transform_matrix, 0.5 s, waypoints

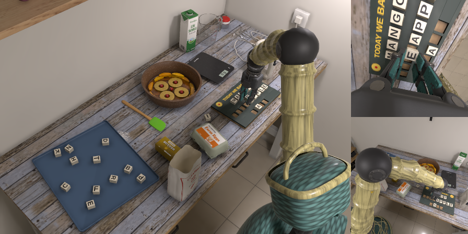R 441 -703 75, 0 1 -100, -99 17 0, 27. Base. Camera 147 506 1217, 33 -59 -74, -85 -52 4
matrix: -0.167 -0.986 0.000 0.441 -0.986 0.167 0.009 -0.703 -0.009 0.001 -1.000 0.075; gripper: 0.027
base: 0.000 0.000 0.000

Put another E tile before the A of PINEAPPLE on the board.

matrix: -0.167 -0.986 -0.001 0.441 -0.986 0.167 0.005 -0.703 -0.005 0.001 -1.000 0.069; gripper: 0.000
